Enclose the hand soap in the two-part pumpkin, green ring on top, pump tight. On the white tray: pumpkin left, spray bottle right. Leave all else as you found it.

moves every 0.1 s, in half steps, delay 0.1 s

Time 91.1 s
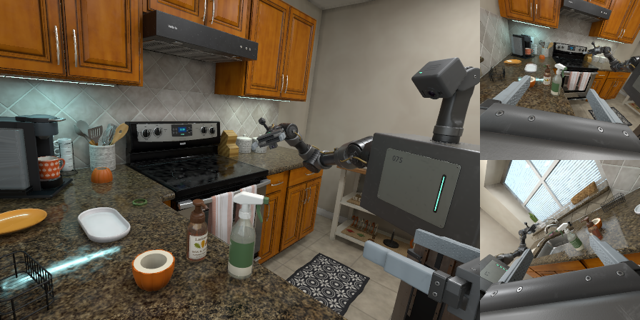C513 R529541505473507404414542528110e604571578 L553542328451507587587507549110e641572278

hold
L498498499499496497500
L495496497499490493500
L487494494496480485500
L483490489494468477500
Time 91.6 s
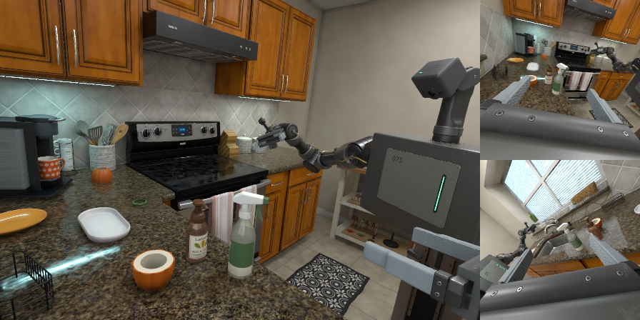C513 R529541505473507404414542528110e604571578 L553542327447509584585504553110e641572278

L479488487491460473500
L478486487490458470500
L478488487491458469500
L477486484491456469500e482430487
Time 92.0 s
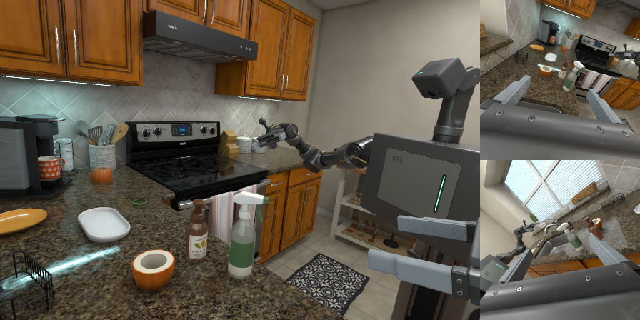C513 R529541505473507404414542528110e604571578 L548540325430525567567493573110e641567276

L479488483491456469500e484420487
L482488482491456469500e480408490
L484488483493458470500e465406498
L484488483491458469500e457402505
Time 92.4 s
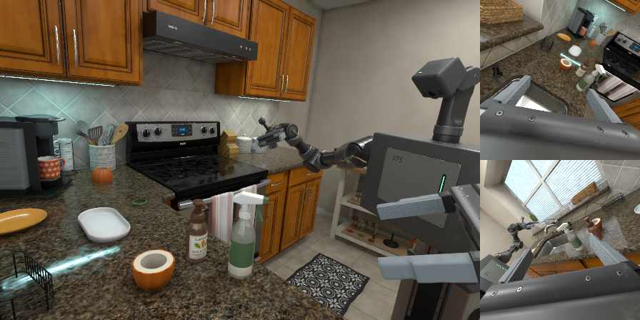C513 R529541505473507404414542528110e604571578 L544537321421545541540486591110e638551273

L483488485490458470500e462386512
L485486486490458470500e478368516
L488486485492460471500e490358524
L492486485492460471500e490356538
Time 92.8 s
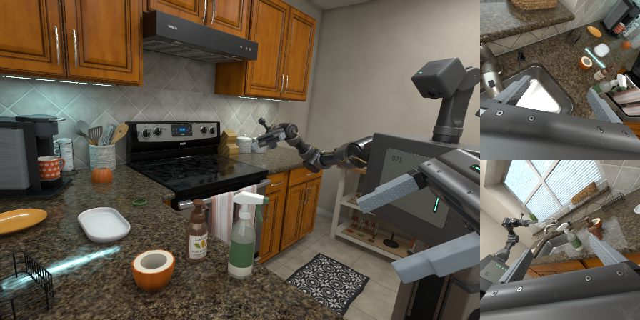C513 R529541505473507404414542528110e604571578 L541535318425565513505486599110e630521276

L490488484492458471500e486356551
L490488484491458469500e479356568
L491488482491460469500e475370577
L494488486491464473500e476396575
